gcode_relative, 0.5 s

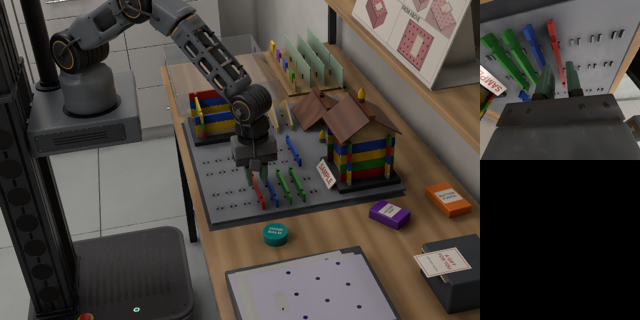R 430 -395 59, 0 0 -100, -100 -2 0, 22. Base. Camera 224 -1614 890, 12 84 -53, 98 -18 -7

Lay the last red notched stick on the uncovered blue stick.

G91 G1 X0.1 Y0.4 Z-27.9 A0.0 B0.0 C0.0 S0.3
